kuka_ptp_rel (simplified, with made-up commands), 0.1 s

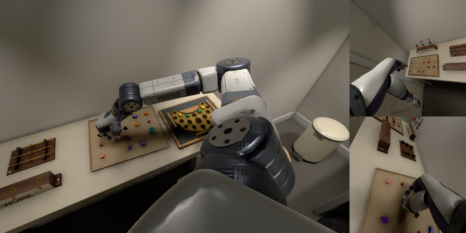R joints 50 72 -66 115 61 -47 22, 504 -287 37, 0 0 -100, 90 44 0, 8, tips 15 30 124, 15 62 125, 6 44 71, -10 40 63, -21 39 57. L joints 98 52 -62 100 74 -98 43, 568 261 378, 0 0 -100, -100 0 0, 96, tips 15 12 123, 21 -106 124, 4 -106 125, -13 -107 122, -28 -104 102. Torso joints 694. Head -59 46. Camera 92 -69 567, 36 -60 -72, -86 -51 0

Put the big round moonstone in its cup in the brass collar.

R: GRIP(5.1)
